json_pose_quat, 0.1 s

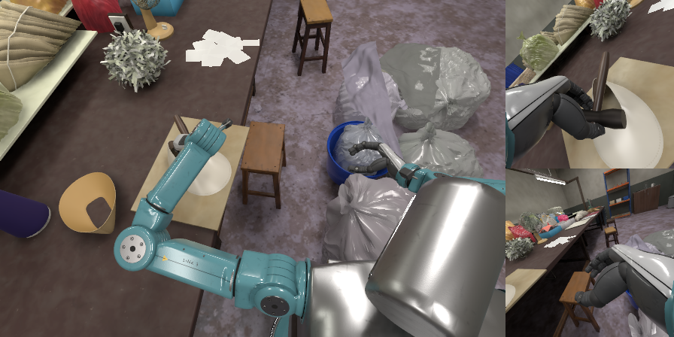R 551 58 131, 7 85 -53, 100 -8 0, 44, tips 15 17 124, 21 76 125, 4 76 125. L 499 538 130, 7 1 -100, -27 -96 -3, 36, tips 14 -15 124, 19 -64 125, 5 -67 125. Camera 121 248 785, 48 13 -87, 17 -98 -6
{"right": {"position": [0.551, 0.058, 0.131], "rotation": [0.330, -0.644, -0.590, -0.357], "gripper": 0.044, "thumb": [0.015, 0.017, 0.124], "index": [0.021, 0.076, 0.125], "middle": [0.004, 0.076, 0.125]}, "left": {"position": [0.499, 0.538, 0.130], "rotation": [0.012, -0.990, 0.137, -0.034], "gripper": 0.036, "thumb": [0.014, -0.015, 0.124], "index": [0.019, -0.064, 0.125], "middle": [0.005, -0.067, 0.125]}}

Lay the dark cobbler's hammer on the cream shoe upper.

{"right": {"thumb": [0.015, 0.018, 0.124], "middle": [0.004, 0.075, 0.125]}, "left": {"position": [0.502, 0.546, 0.126], "rotation": [0.022, -0.998, 0.047, -0.041], "gripper": 0.021, "thumb": [0.015, -0.046, 0.117], "index": [0.020, -0.048, 0.119], "middle": [0.004, -0.054, 0.120]}}
